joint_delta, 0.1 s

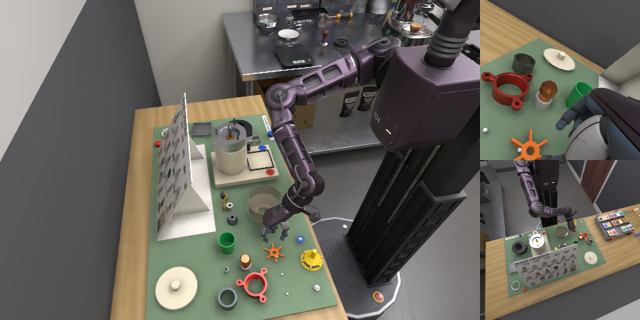R joints 73 3 -114 97 27 -71 123, 440 136 877, 1 24 -97, 100 -4 0, 21, tips 13 16 104, 13 63 105, 5 36 63, -9 34 56, -18 32 50. Torso joints 742. Base. Camera 595 539 1665, -10 -68 -73, -99 17 -2

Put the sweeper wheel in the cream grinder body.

R494492499487498503499499t500500500m500500500r500500500l500500500 B500500500
